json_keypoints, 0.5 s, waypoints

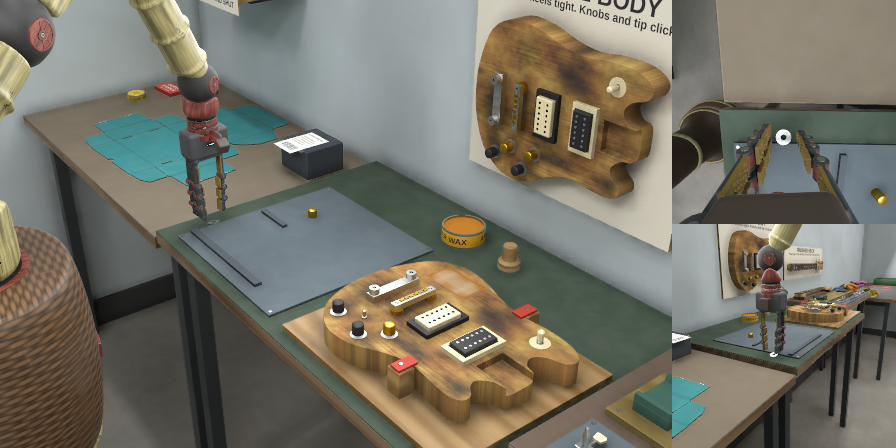R 529 368 862, 0 0 -100, 98 21 0, 40. Base. Camera 60 -1233 1695, 38 79 -47, 90 -44 -2
{"arm": {"points": [529.5, 367.6, 982.3, 499.8, 361.3, 862.4, 558.5, 374.0, 862.2]}, "base": [0.0, 0.0, 0.000]}

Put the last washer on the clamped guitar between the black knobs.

{"arm": {"points": [529.8, 369.3, 976.9, 499.4, 367.4, 857.0, 559.4, 370.3, 856.8]}, "base": [0.2, 0.0, 0.000]}
